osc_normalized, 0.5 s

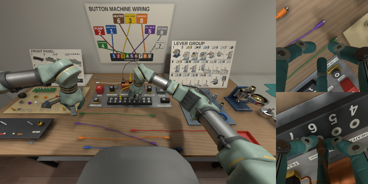R 599 28 47, 20 19 -96, 74 61 27, 6, tips 0 -15 145, 6 6 143, -7 6 143. L 419 329 138, 3 29 -96, 10 95 29, 23, tips 0 20 147, 17 -10 146, -17 -10 146. Base. Head 0 42. Camera 109 1 547, 73 0 -68, 0 -100 0

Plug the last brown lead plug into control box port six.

[-0.003, -0.001, 0.002, 0.000, 0.000, 0.000, 0.83, 0.000, -0.146, 0.074, 0.184, 0.099, 0.117, -0.175, 0.105, 0.114, -0.003, -0.001, 0.002, 0.000, 0.000, 0.000, 0.67, 0.000, 0.000, 0.000, 0.000, 0.000, 0.000, 0.000, 0.000, 0.000, 0.000, 0.000, 0.000, 0.000, 0.000]
